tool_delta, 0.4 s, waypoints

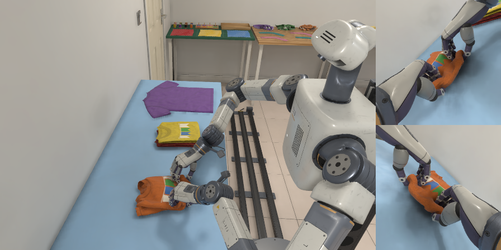R -19 796 800, -21 96 -19, -87 -27 -41, 23, tips 15 27 124, 21 65 126, 4 66 125, -13 64 121, -28 66 110. L -14 795 691, -18 96 21, 82 27 -51, 23, tips 15 -27 124, 21 -65 125, 4 -64 125, -13 -64 122, -28 -66 110. Base. Camera 816, 0 55 84, 100 -1 0

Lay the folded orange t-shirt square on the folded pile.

R500504501483500499489t500509498i500493499m500496500r500493500l500493500 L500497501517500501488t500494500i500506500m500507500r500507500l501508500 B500500500
